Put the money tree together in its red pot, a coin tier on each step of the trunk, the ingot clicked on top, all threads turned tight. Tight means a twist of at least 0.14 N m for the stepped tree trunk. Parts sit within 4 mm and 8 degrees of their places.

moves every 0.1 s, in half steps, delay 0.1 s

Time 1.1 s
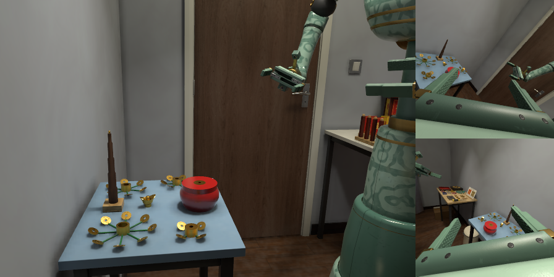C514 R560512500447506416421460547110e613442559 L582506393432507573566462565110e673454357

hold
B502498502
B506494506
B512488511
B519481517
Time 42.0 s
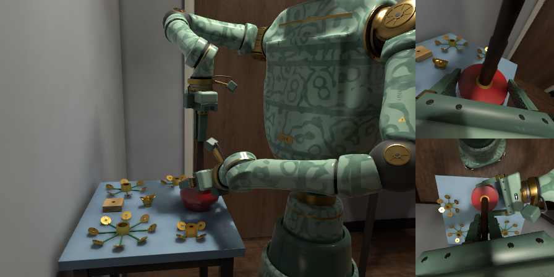C514 R497551445500600500523500403015e475469509 L495583446454543578586499551100e583544372

R502500499500614500500
R500500500500616500500
R503500501500616500500
R502500499500616500500
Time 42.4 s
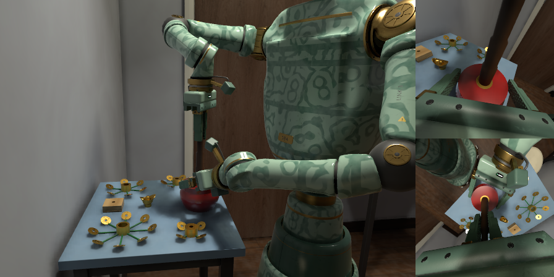C514 R497551445500600500444500417015e474474510 L495583446454543578586500551100e583543372

R502500499500614500500
R502500499500614500500
R502500499500614500500
R502500499500614500500
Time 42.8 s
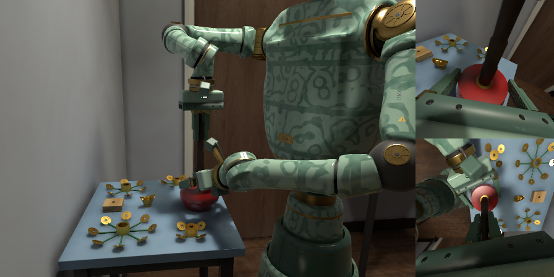C514 R497551445500600500401500484015e473479511 L495583446454543578586499551100e583543372

R502500499498616501500
R502500499498614501500
R503500501500614500500
R503500501500614500500
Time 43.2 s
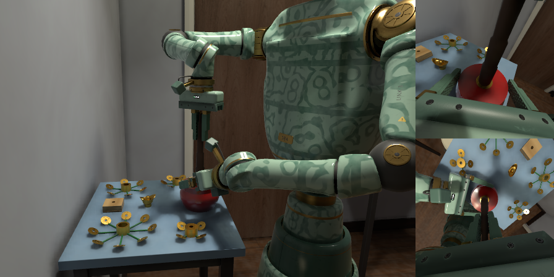C514 R497551445500600500428500570015e473485512 L495583446454543578586499551100e583543372

R503500501500614500500
R503500501500616500500
R503500501500614500500
R503500501500616500500
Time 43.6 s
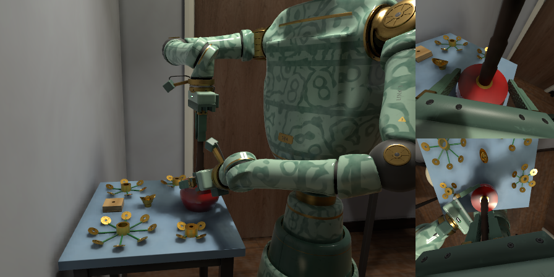C514 R497551445500600500492500600015e474491513 L495583446454543578586500551100e583543372

R503500501500614500500e506542504
R503500501500614500500
R503500501500614500500
R503502501500614500500
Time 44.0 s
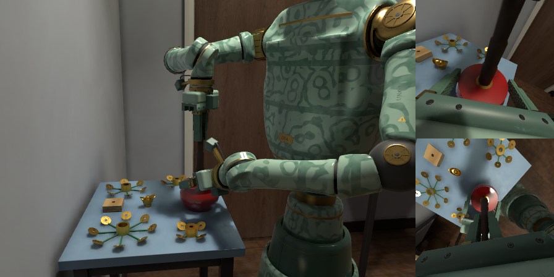C514 R497551445500600500568500574015e475499514 L495583446454542578586500551100e583543372

R503502501500614500500
R503502501500616500500
R503502501500612500500
R503502501500578500500
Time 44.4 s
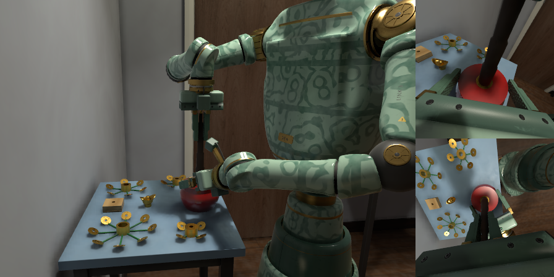C514 R497551445500600500600500501015e477507514 L495583446454542578586500551100e583543372

R503502501500534500500
hold
hold
R503502501500498500510
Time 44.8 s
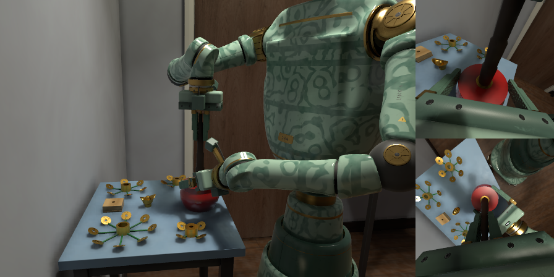C514 R497551445500600500599500485015e477508514 L495583446454542578586500551100e583543372

hold
R503500501500494500500
R503498501499460498500
R500498500499418498500
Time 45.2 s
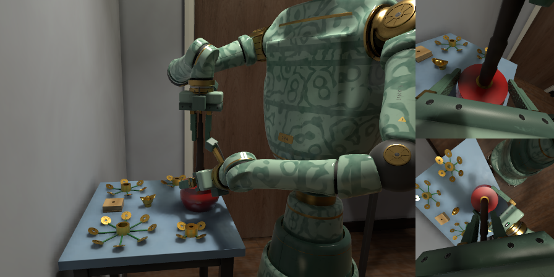C514 R497551445500600500600500495025e477507514 L495583446454542578586499551100e583543372

R500498500500392500500
R500498500500386500500
R500498500500386500500
R498498501499386498500
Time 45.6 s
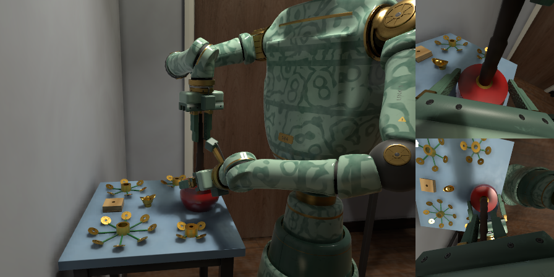C514 R497551445500600500573500568025e475500514 L495583446454542578586499551100e583543372

R500498500499386498500
R500498500500386500500
R500498500498386501500
R501498502499386498500
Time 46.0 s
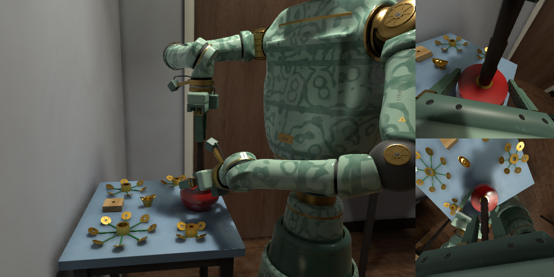C514 R497551445500600500500500600025e474492513 L495583446454542578586499551100e583543372

R501498502499384498500
R500500500500386500500
R500500500500386500500
R500498500500386500500
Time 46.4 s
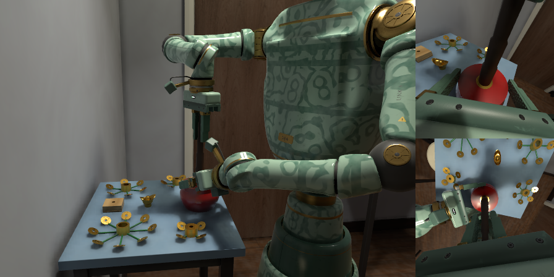C514 R497551445500600500427500568025e473486512 L495583446454542578586499551100e583543372

R500498500499384498500
R500498500499386498500
R500498500500386500500
R503498501500384500500
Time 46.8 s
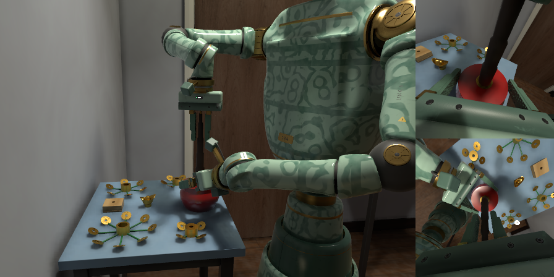C514 R497551445500600500400500492025e473480511 L495583446454542578586499551100e583543372

R502498499500386500500
R500498500499386498500
R498500501499386498500
R501500502500386500500
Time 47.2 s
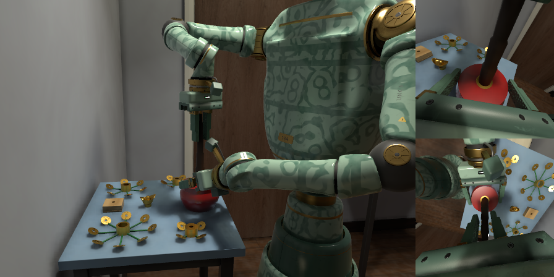C514 R497551445501600500438500421025e474474510 L495583446454542578586499551100e583543372

R501498502500386500500
R502498499500384500500
R500498500500386500500
R500498500500386500500
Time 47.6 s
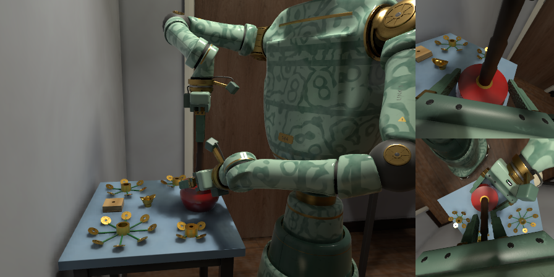C514 R497551445500600500525500403025e475470508 L495583446454542578586499551100e583543372

R501498502500386500500
R500500500500388500500
R500500500500422500500
R500500500500464500500
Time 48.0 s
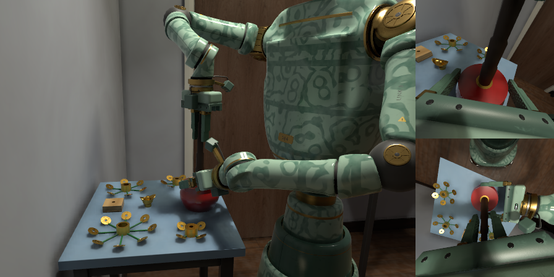C514 R497551445500600500577500437025e476466507 L495583446454542578586499551100e583543372

hold
R501498502500500500475
hold
hold
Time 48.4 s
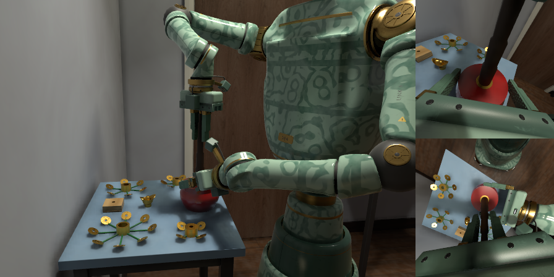C514 R497551445500600500580500440015e476466508 L495583446454542578586499551100e583543372

hold
R502498499500504500500
R502500499500538500500
R503500501500580500500
R501500502500608500500
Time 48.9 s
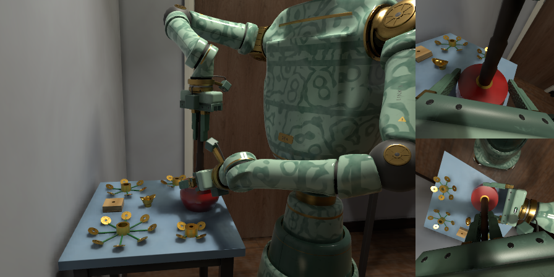C514 R497551445500600500568500426015e475467508 L495583446454542578586500551100e583543372

R503500501500614500500
R502500499500614500500
R502500499499616498500
R502500499499616498500e494530510
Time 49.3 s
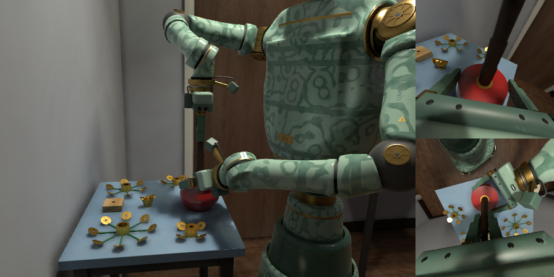C514 R497551445500600500483500401015e475471509 L495583446454542578586500551100e583543372

R502500499499616498500
R502500499500614500500
R502500499498614501500
R502500499498614501500
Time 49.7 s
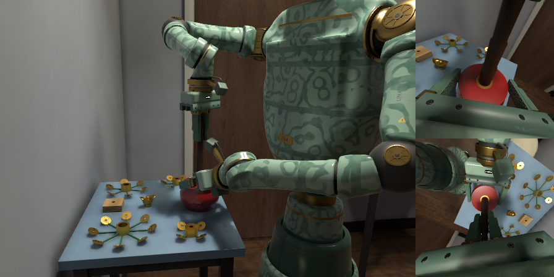C514 R497551445500600500416500446015e474476510 L495583446454543578586500551100e583544371

R502500499498614501500
R502500499500616500500
R502500499500614500500
R502500499498614501500
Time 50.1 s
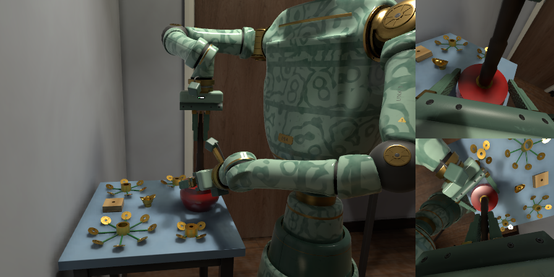C514 R497551445500600501401500515015e473482512 L495583446454543578586499551100e583544371

R502500499498614501500
R502500499498614501500
R502500499500614500500
R502500499499614498500
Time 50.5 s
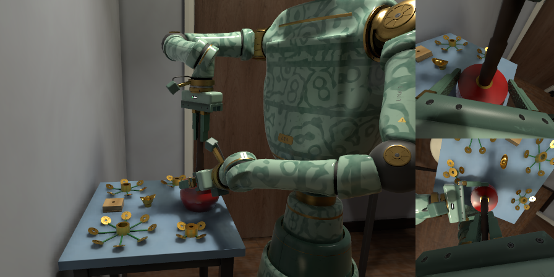C514 R497551445500600500452500588015e473488513 L495583446454543578586499551100e583544371

R502500499500614500500
R502500499500614500500
R503502501498614501500e507544505
R501502502498616501500
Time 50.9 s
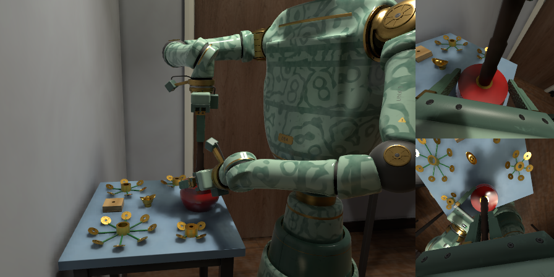C514 R497551445500600500522500598015e474495513 L495583446454543578586499551100e583544371

R503502501500614500500
R503502501500614500500
R503502501500614500500
R503502501500614500500
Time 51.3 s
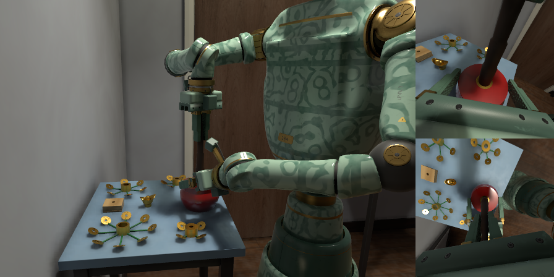C514 R497551445500600500586500550015e476503514 L495583446454542578586500551100e583544372

R503502501500612500500
R504502503499578498500
R504502503499534498500
hold
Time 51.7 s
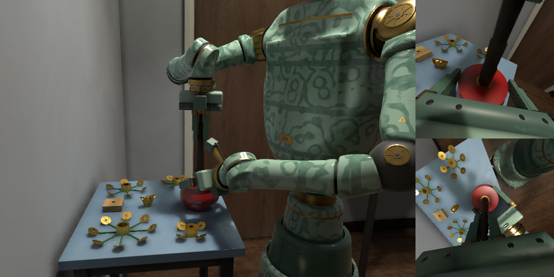C514 R497551445500600499599500487015e477508514 L495583446454542578586500551100e583544372

hold
R500500500500500500500
hold
hold
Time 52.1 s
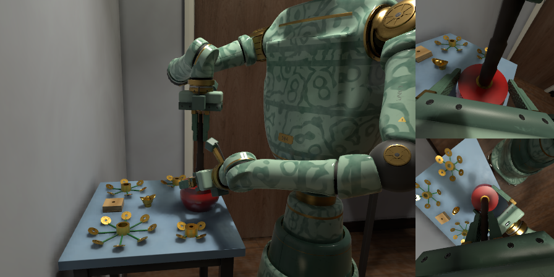C514 R497551445500600499599500486015e477508514 L495583446454542578586499551100e583544372

hold
R501498502500498500510
hold
hold
hold
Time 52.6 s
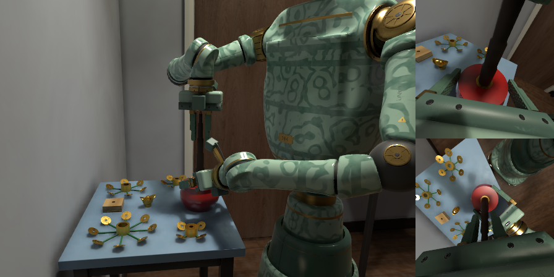C514 R497551445500600500599500487025e477507514 L495583446454542578586499551100e583544372

hold
R503500501502472499500
R503502501502428499500
R503502501499396498500
R500500500499386498500
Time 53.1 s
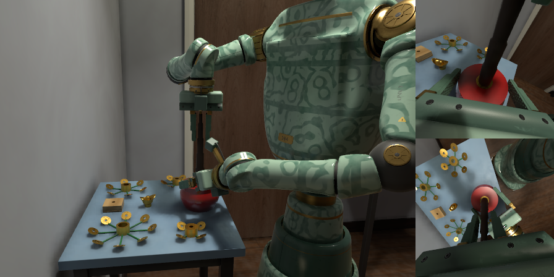C514 R497552445500600500598500519025e476504514 L495583446454542578586499551100e583544372

R500498500500384500500
R500498500500384500500
R501498502499384498500
R501498502499386498500
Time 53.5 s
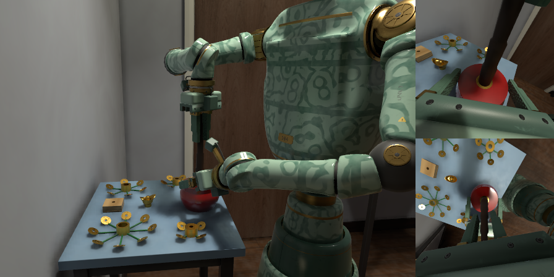C514 R497552445500600500543500590025e474496514 L495583446454542578586499551100e583544372

R500498500500386500500
R500498500498386501500
R500498500500386500500
R500500500500386500500
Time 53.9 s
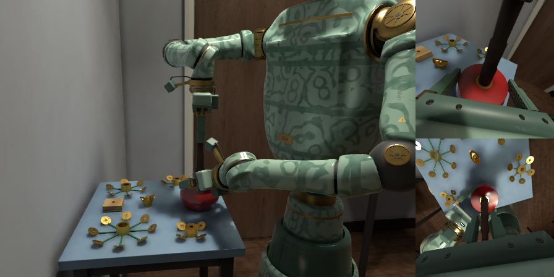C514 R497551445500600500463500593025e473489513 L495583446454542578586499551100e583544372

R500500500499384498500
R500498500499386498500
R500498500500386500500
R500498500500386500500
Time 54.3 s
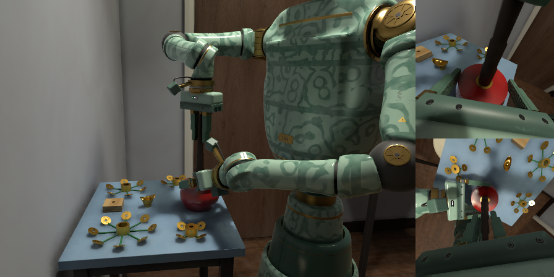C514 R497552445500600500411500545025e473483512 L495583446454542578586499551100e583544372

R501498502500386500500
R501498502500384500500
R500498500500386500500
R500498500500386500500
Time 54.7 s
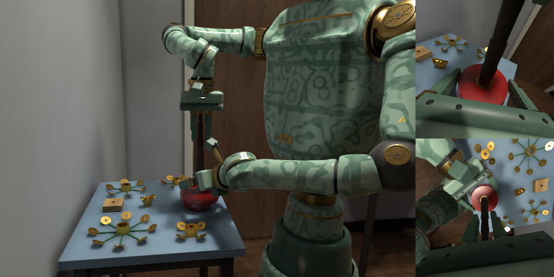C514 R497551445500600500406500465025e474477511 L495583446454542578586499551100e583544372

R500500500499386498500
R500500500500384500500
R500498500500386500500
R503498501502386499500
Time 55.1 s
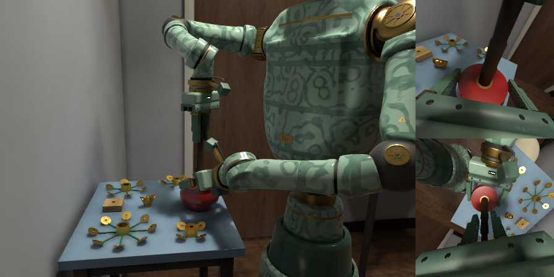C514 R497552445500600500471500404025e474472509 L495583446454542578586499551100e583544372

R501498502502384499500
R500500500500384500500
R500498500500386500500
R500498500500386500500
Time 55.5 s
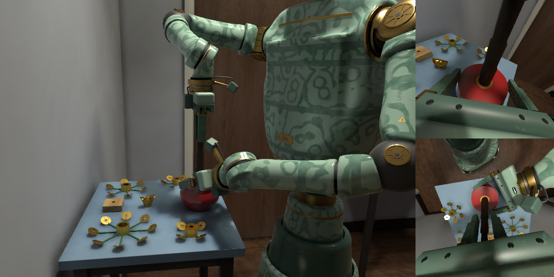C514 R497552445500600500542500409025e475468508 L495583446454542578586499551100e583544372

R500498500500414500500
R501500502500458500500
hold
R500500500500500500475
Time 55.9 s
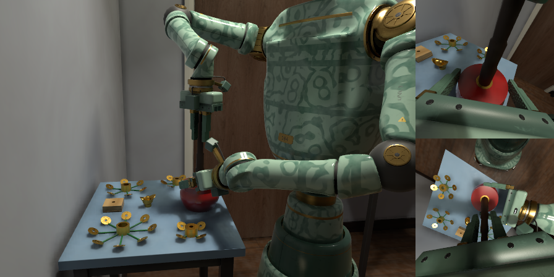C514 R497552445500600500580500440025e476466507 L495583446454542578586499551100e583544372

hold
hold
hold
hold
R503498501500526500500
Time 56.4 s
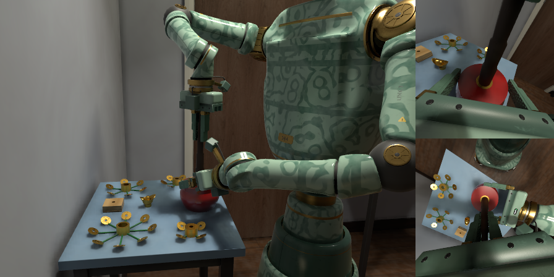C514 R497552445500600500579500439015e476466507 L495583446454542578586499551100e583544372

R503500501500566500500
R502500499500594500500
R502500499500604500500
R502500499500606500500
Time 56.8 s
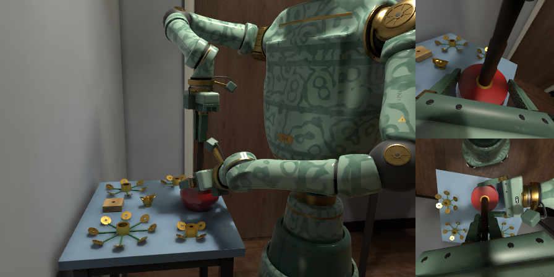C514 R497552445500600500525500403015e475468508 L495583446454542578586500551100e583544372

R503500501500606500500
R503500501500604500500
R502500499500604500500
R502500499499606498500
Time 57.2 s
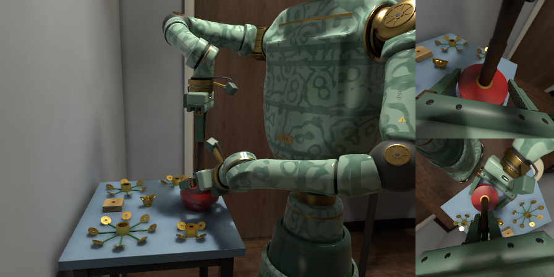C514 R497552445500600501461500408015e474472509 L495583446454543578586500551100e583544371

R502500499497604499500
R502500499498604501500
R502500499500604500500e496530506
R502500499500604500500
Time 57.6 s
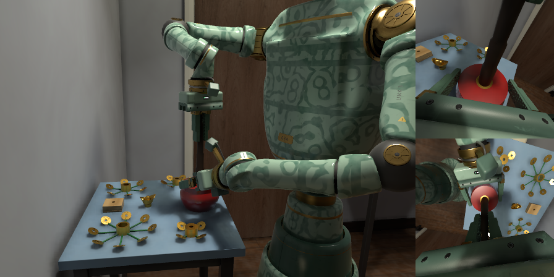C514 R497552445500600500408500460015e474477511 L495583446454542578586500551100e583544371

R502500499500604500500
R502500499498604501500
R502500499498604501500
R502500499498580501500
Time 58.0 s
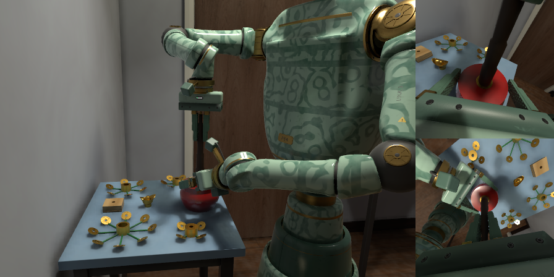C514 R497552445500600500405500532015e473482512 L495583446454543578586500551100e583544371

R502500499500538500500
hold
hold
R502500499500538500500
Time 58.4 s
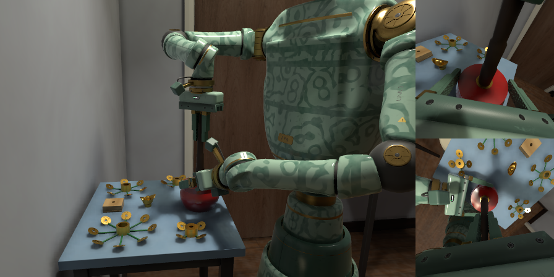C514 R497552445500600500412500548015e473484512 L495583446454543578586500551100e583544371

R502500499500576500500
R500500500500584500500
R500500500500574500500
R500500500500558500500
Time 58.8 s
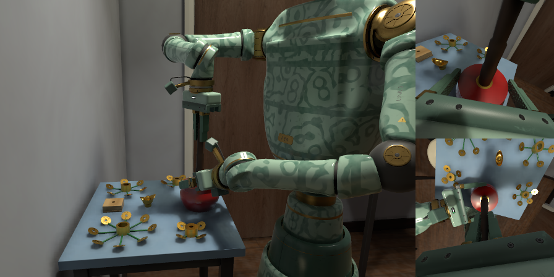C514 R497552445501600500449500586015e473488513 L495583446454543578586500551100e583544371

R502500499500542500500
R503500501501524502500
R503500501
hold
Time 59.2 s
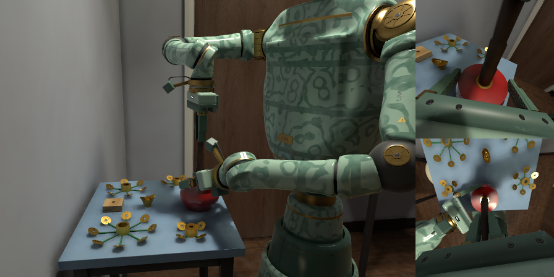C514 R497552445500600500467500594015e473489513 L495583446454542578586500551100e583544371

hold
R503500501500518500500
R503500501500536500500
R503500501500540500500
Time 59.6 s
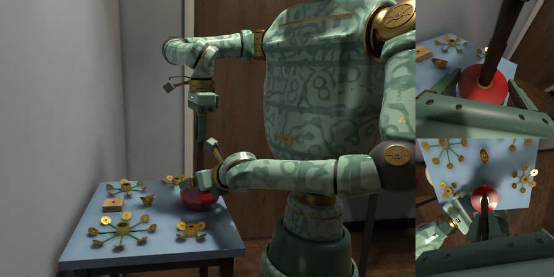C514 R497552445500600500482500598015e473490513 L495583446454543578586500550100e583544371

R503500501500534500500
R502500499500522500500
hold
hold
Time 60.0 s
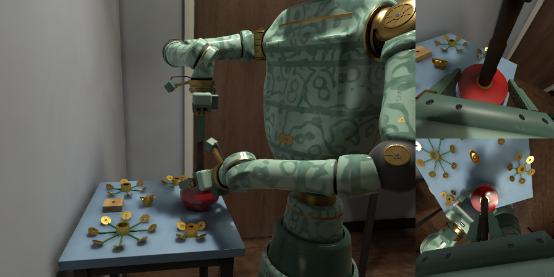C514 R497552445500600500494500600015e474491513 L495583446455543578586499550100e583544371

R500500500500500500531
hold
hold
hold
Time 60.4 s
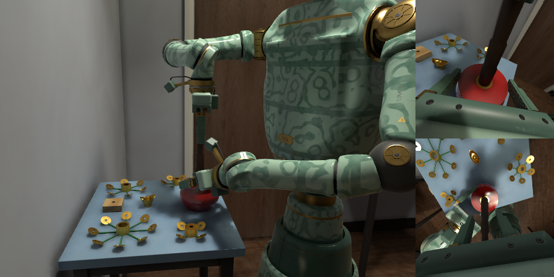C514 R497552445500600500494500600046e474491513 L495583446454543578586499551100e583544371

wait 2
R503480501
R500460500
R497436499496494500500
R495426498492488502500
